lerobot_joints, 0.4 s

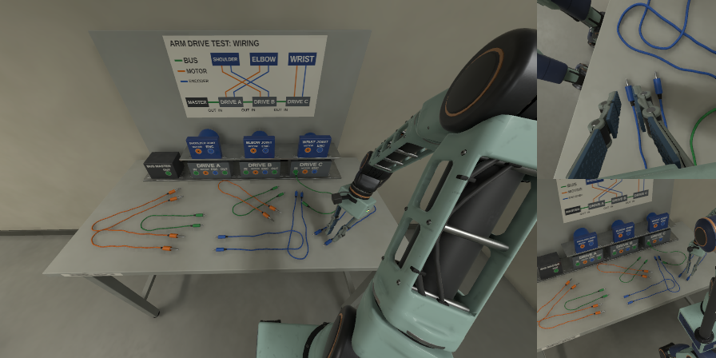R joints 31 27 14 118 5 49 -149, 381 -76 70, -17 23 -96, 80 61 0, 22. Torso joints 322. Base. Camera 3 138 664, 74 3 -67, 4 -100 0
{"j1.pos": 31.0, "j2.pos": 27.0, "j3.pos": 13.6, "j4.pos": 118.0, "j5.pos": 4.5, "j6.pos": 49.2, "j7.pos": -148.7, "grip.pos": 16, "t1.pos": 321.5, "forward.pos": 0.0, "left.pos": 0.0, "turn_left.pos": 0.0}

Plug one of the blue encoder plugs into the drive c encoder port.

{"j1.pos": 30.6, "j2.pos": 28.2, "j3.pos": 13.4, "j4.pos": 117.8, "j5.pos": 4.2, "j6.pos": 48.2, "j7.pos": -148.3, "grip.pos": 16, "t1.pos": 321.4, "forward.pos": 0.0, "left.pos": 0.0, "turn_left.pos": 0.0}
